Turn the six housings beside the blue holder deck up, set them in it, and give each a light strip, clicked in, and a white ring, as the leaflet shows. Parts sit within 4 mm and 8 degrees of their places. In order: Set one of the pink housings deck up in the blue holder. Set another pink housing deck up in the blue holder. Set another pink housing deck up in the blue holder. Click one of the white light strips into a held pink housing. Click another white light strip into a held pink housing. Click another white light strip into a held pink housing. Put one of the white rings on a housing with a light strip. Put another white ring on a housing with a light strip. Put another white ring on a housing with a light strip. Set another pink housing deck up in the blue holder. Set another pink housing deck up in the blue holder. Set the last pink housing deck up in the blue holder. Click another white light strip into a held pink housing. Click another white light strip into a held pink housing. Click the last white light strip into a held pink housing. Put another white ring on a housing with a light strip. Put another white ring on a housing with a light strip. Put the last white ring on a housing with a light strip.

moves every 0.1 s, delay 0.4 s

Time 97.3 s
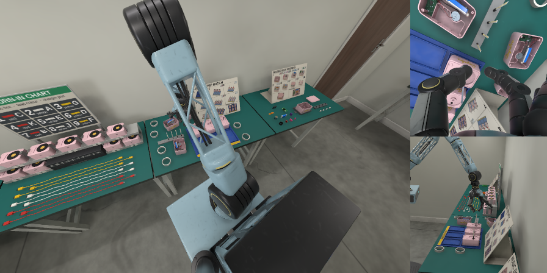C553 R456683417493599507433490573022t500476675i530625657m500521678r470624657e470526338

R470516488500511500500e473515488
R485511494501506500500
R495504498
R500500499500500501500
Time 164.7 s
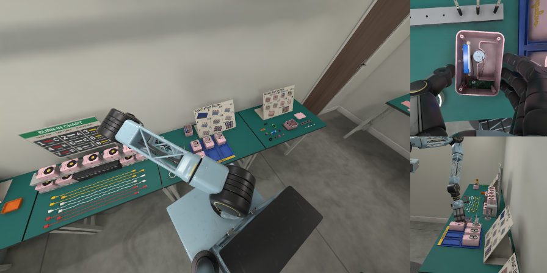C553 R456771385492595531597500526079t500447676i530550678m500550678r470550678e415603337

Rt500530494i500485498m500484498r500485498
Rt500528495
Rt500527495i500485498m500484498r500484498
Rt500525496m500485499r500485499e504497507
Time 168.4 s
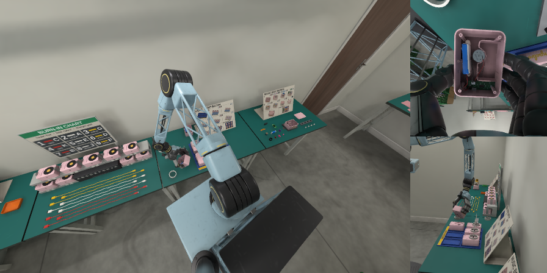C553 R458751377554584499503500600076t500449676i530548678m500548678r470548678e467586386

R501504495503483488500e462515475
R501505495504483488500
R500506494505484489500
R501506494505484490500
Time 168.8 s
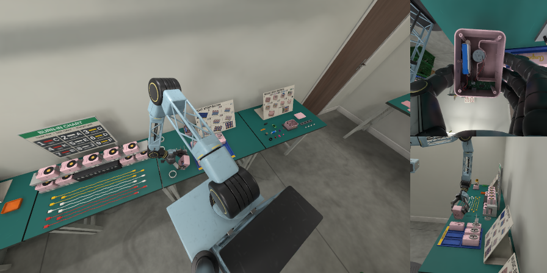C553 R458751375565575514479500598076t500449676i530548678m500548678r470548678e453592379

R502507493505483490500
R501507494506483490500
R501507493507484490500
R502507494508484491500
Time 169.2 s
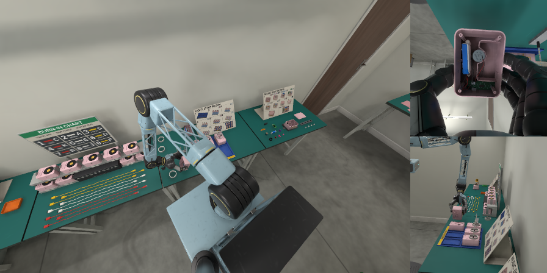C553 R459753373570562534457500590076t500449676i530548678m500548678r470548678e438599368

R502507494508483491500
R502508494508484492500
R502510495508485493500
R502509496506489495500
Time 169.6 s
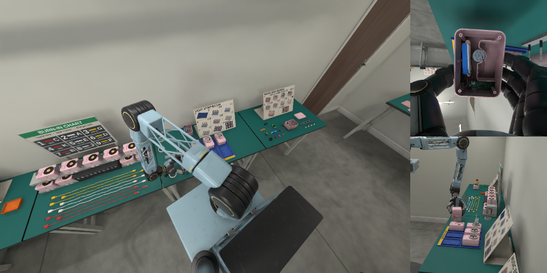C553 R459756372568548555437500577076t500449676i530548678m500548678r470548678e426609356

R502505498503494497500
hold
hold
hold
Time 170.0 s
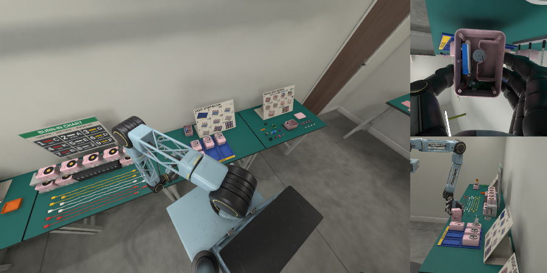C553 R459759370559535573422500563076t500449676i530548678m500548678r470548678e416621343

R500501499
R500503499
R500505500
R500505500
R500505500
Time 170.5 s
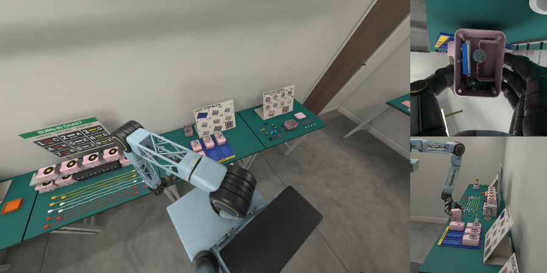C553 R460759370558534574421500562076t500449676i530548678m500548678r470548678e416622342

R501505500
R501506500
R500506500
R500499500
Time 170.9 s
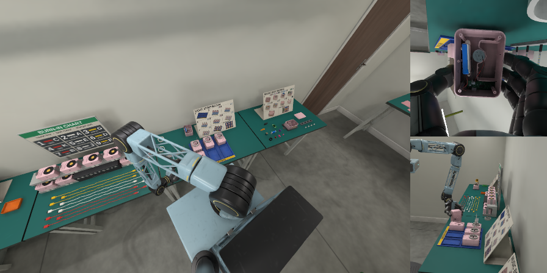C553 R459761370558534574421500562076t500449676i530548678m500548678r470548678e416624342

R501499500
hold
hold
R500500500
